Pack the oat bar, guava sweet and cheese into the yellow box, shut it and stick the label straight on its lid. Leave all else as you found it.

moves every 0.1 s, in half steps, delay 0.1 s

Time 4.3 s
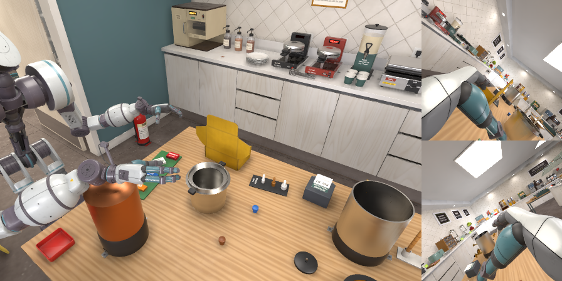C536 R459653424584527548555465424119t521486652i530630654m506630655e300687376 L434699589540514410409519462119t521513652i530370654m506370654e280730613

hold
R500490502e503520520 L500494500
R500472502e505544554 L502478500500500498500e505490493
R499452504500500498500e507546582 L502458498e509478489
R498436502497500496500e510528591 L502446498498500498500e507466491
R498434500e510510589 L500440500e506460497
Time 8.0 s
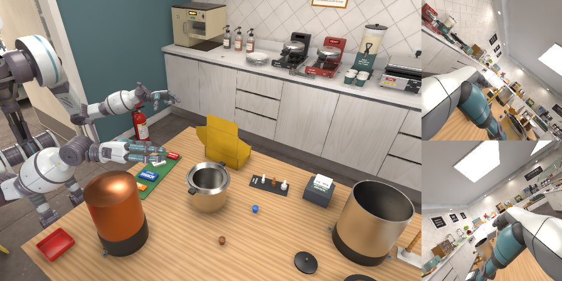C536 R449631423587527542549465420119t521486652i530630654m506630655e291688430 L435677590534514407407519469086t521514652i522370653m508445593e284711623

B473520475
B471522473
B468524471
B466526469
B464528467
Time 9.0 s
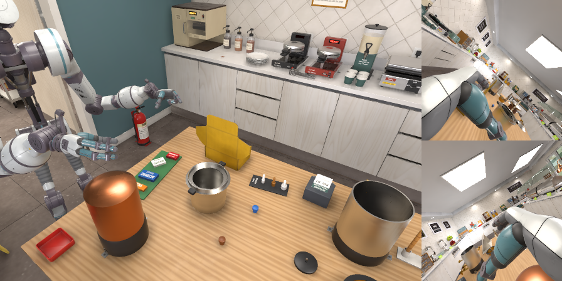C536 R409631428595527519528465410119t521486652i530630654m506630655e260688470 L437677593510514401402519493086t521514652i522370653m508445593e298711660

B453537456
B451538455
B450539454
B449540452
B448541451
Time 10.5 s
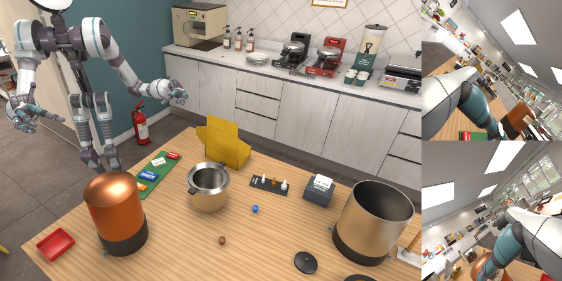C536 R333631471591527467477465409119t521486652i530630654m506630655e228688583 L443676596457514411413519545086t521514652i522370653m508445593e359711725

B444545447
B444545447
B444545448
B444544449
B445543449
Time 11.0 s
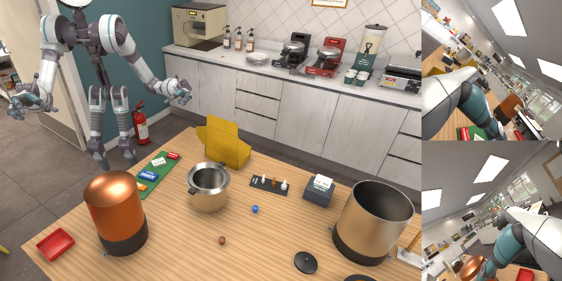C536 R316631491584527452462465414119t521486652i530630654m506630655e233688625 L446677597443514419422519559086t521514652i522370653m508445593e388711739

B446542450
B448541451
B449541452
B450540453
B451538454
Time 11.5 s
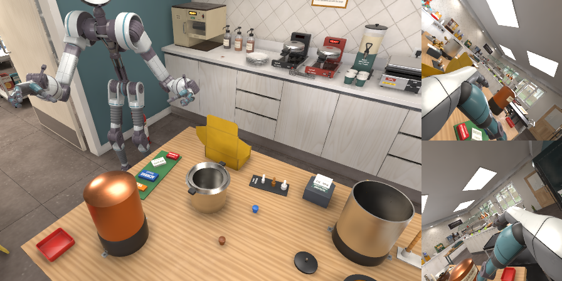C536 R302631516574527438447465423119t521486652i530630654m506630655e243688662 L448676596429514431433519572086t521514652i522370653m508445593e416711747

B452537456
B454536458
B456534459
B457533461
B459531462
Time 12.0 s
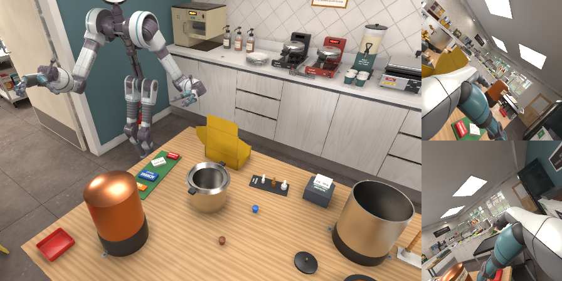C536 R293631541562527426435465432119t521486652i530630654m506630655e258688692 L451677596419514444446519582086t521514652i522370653m508445593e442711750

B461530464
B464528466
B466526469
B468524471
B470523473
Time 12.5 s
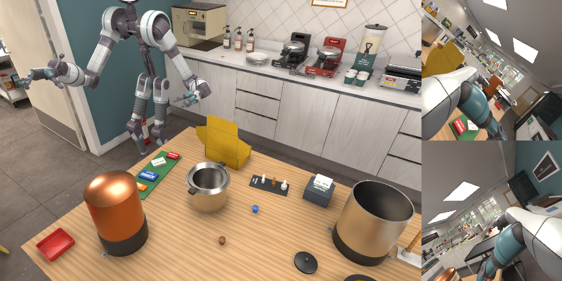C536 R289631557554527420428465440119t521486652i530630654m506630655e272688714 L452677595413513453455519587086t521514652i522370653m508445593e462711749

B472521475
B475519477
B477517479
B480515482
B483512485
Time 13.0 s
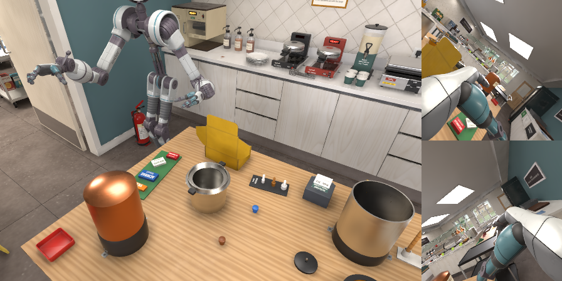C536 R288631571547527416423465446119t521486652i530630654m506630655e284688728 L453677595409513460463519591086t521514652i522370653m508445593e476711747

B486510487
B488508489
B491507492
B494505495
B497503497
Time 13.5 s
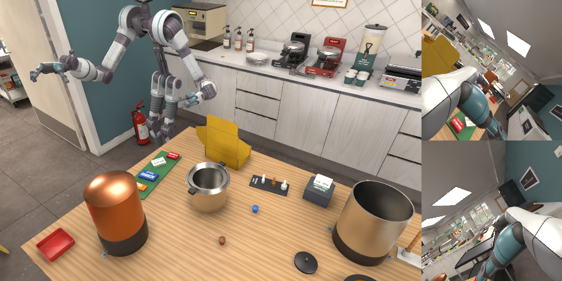C536 R288631576544527414422465449119t521486652i530630654m506630655e289688733 L454677594408513463466519592086t521514652i522370653m508445593e481711746

hold
hold
hold
hold
hold
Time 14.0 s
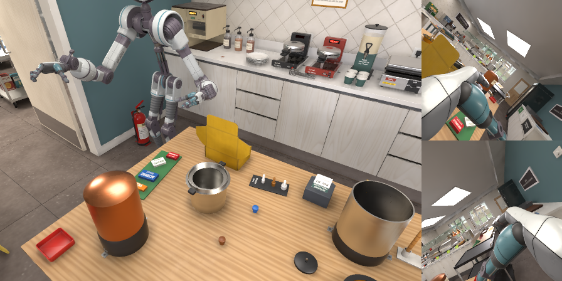C536 R287631576544527414422465449119t521486652i530630654m506630655e289688734 L453677594408514463466519592086t521514652i522370653m508445593e482711746

hold
hold
hold
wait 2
L494506489502498498500
L487514476505494495500
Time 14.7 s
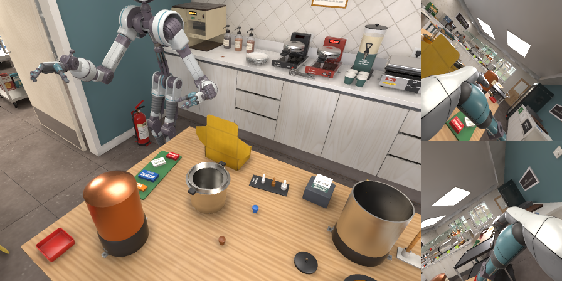C536 R287631576544527414422465449119t521486652i530630654m506630655e289688734 L453677594408514463466519592086t521514652i522370653m508445593e482711746

L476524455511488492500
L465534438515484490500
L457542421518480485500e474516441
L450550410522476483500e433532422
L447552404524474483500e399540411
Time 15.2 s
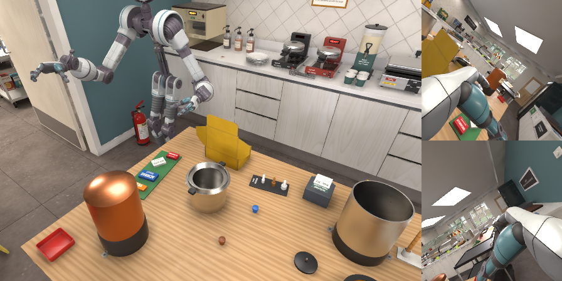C536 R288631576544527414422465449119t521486652i530630654m506630655e289688734 L446685579415526455456512589085t521514652i522370653m508445593e478714733

L445552403524472483500
L445552403524472481500
L445552403524474481500
L444552401524474481500e404502402
L444552401524474481500e416490402
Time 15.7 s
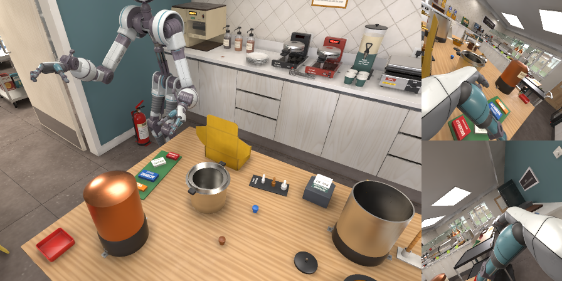C536 R287631576544527414421465449119t521486652i530630654m506630655e289688734 L432700553431548445438502579085t521514652i522371653m508445593e449719708

L447552402524472481500e404484400
L442550401524472481500e413474397
L440554401524474481500e429464394
L444552401524474481500e423454393
L446552400524474483500e409444391
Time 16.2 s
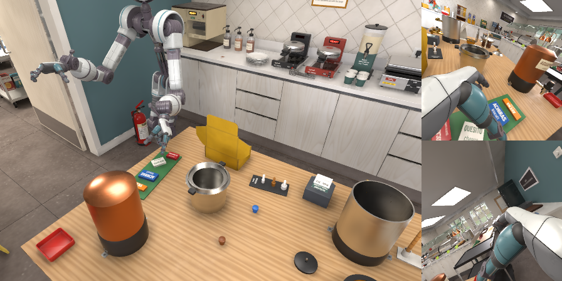C536 R287631576544527414421465449119t521486652i530630654m506630655e289688734 L418716525455570444421498561085t521514652i522371653m508445593e430712682

L447552402522474483500e410432389
L448554410520478483500
L455554419516482486500
L465552438511486490500
L476546455507492493500
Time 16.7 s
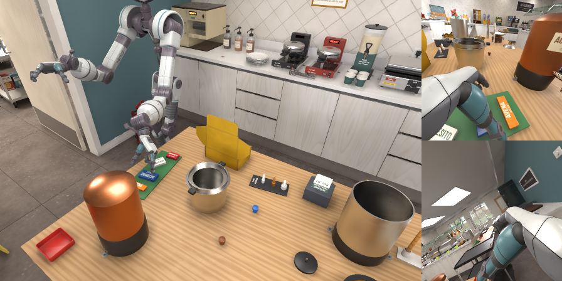C536 R287631576544527414421465449119t521486652i530630654m506630655e289688734 L407729504473582450412499547085t521514652i522371653m508445593e412694657

L484536474503496496500
L492524485
hold
L498502498
hold
